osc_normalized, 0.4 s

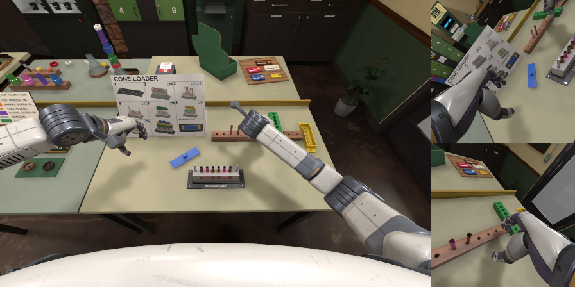R 604 -170 104, 20 8 -98, 64 -77 6, 66, tips 15 7 125, 24 87 126, 7 87 125, -10 40 66, -21 39 60. L 464 268 216, 0 0 -100, -91 41 0, 59, tips 15 -9 124, 24 -84 126, 6 -84 125, -10 -40 66, -22 -39 60. Base. Head 0 55. Camera 122 0 706, 57 0 -82, 0 -100 0

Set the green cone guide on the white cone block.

[0.278, -0.388, -0.080, 0.055, -0.027, -0.413, -0.36, 0.000, 0.000, 0.000, 0.000, 0.000, 0.000, 0.000, 0.000, 0.000, 0.000, 0.000, 0.000, 0.000, 0.000, 0.000, 0.000, 0.000, 0.000, 0.000, 0.000, 0.000, -0.25, 0.000, 0.000, 0.000, 0.000, 0.000, 0.000, 0.000, 0.000, 0.000, 0.000, 0.000, 0.000, 0.000, 0.000, 0.000, 0.000, 0.000, 0.000, 0.000, 0.000]
